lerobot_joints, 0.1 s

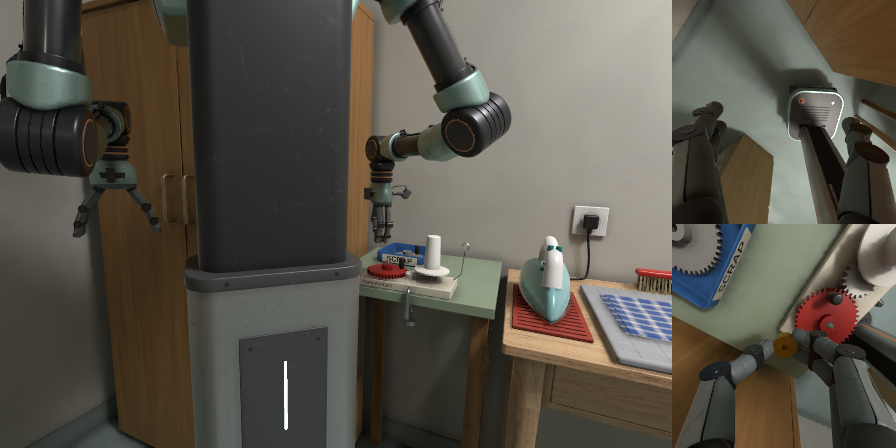R joints -17 31 107 29 -87 -162, 333 -372 109, 0 0 -100, -99 17 0, 18, tips 0 -18 145, 12 16 146, -12 16 146. L joints -11 6 117 6 -106 93, 349 258 158, 0 0 -100, 0 -100 0, 126, tips 0 75 145, 12 -74 147, -12 -74 147. Torso joints 885. Base. Camera -566 83 315, 93 -34 -17, -34 -94 2
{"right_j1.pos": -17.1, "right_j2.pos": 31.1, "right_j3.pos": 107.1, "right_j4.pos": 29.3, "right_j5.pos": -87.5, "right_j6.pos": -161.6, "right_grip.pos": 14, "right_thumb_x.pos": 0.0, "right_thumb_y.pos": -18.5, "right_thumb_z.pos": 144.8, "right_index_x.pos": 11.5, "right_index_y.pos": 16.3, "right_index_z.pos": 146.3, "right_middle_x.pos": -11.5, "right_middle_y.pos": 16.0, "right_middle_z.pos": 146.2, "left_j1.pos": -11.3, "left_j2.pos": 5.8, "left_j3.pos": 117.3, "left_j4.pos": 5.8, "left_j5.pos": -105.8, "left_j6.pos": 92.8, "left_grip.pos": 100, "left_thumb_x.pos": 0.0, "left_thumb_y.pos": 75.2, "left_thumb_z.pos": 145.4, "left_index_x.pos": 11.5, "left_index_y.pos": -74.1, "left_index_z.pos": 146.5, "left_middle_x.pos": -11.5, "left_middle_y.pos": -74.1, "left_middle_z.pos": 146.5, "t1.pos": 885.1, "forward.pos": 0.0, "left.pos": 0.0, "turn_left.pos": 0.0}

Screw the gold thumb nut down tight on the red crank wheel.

{"right_j1.pos": -27.4, "right_j2.pos": 34.3, "right_j3.pos": 112.9, "right_j4.pos": 30.1, "right_j5.pos": -81.9, "right_j6.pos": -164.0, "right_grip.pos": 2, "right_thumb_x.pos": 0.0, "right_thumb_y.pos": -7.0, "right_thumb_z.pos": 140.6, "right_index_x.pos": 11.5, "right_index_y.pos": 7.1, "right_index_z.pos": 143.0, "right_middle_x.pos": -11.5, "right_middle_y.pos": 6.9, "right_middle_z.pos": 142.8, "left_j1.pos": -11.2, "left_j2.pos": 5.7, "left_j3.pos": 117.1, "left_j4.pos": 5.7, "left_j5.pos": -105.8, "left_j6.pos": 92.7, "left_grip.pos": 100, "left_thumb_x.pos": 0.0, "left_thumb_y.pos": 75.2, "left_thumb_z.pos": 145.4, "left_index_x.pos": 11.5, "left_index_y.pos": -74.1, "left_index_z.pos": 146.5, "left_middle_x.pos": -11.5, "left_middle_y.pos": -74.1, "left_middle_z.pos": 146.5, "t1.pos": 885.1, "forward.pos": 0.0, "left.pos": 0.1, "turn_left.pos": 0.0}
